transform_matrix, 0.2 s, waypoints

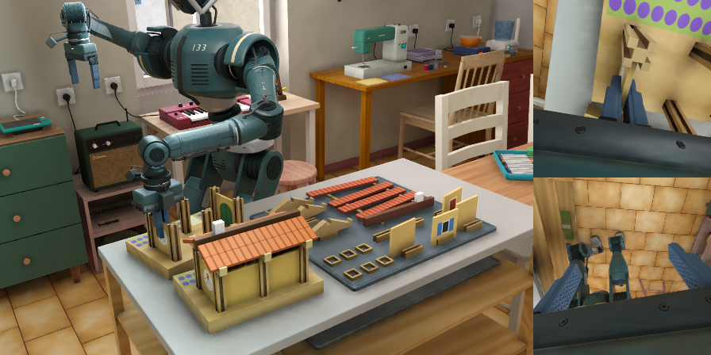R 350 -225 355, 0 0 -100, 0 -100 0, 110. L 544 345 92, 0 0 -100, -99 12 0, 5. Base. Camera 1275 1344 718, -69 -62 -38, -65 76 -4
right matrix: 1.000 0.000 0.000 0.350 0.000 -1.000 0.000 -0.225 0.000 0.000 -1.000 0.355; gripper: 0.110
left matrix: -0.118 -0.993 0.004 0.544 -0.993 0.118 0.005 0.345 -0.005 -0.003 -1.000 0.092; gripper: 0.005
base: 0.000 0.000 0.000

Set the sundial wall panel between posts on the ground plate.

left matrix: -0.120 -0.993 0.002 0.544 -0.993 0.120 0.005 0.345 -0.005 -0.001 -1.000 0.089; gripper: 0.000
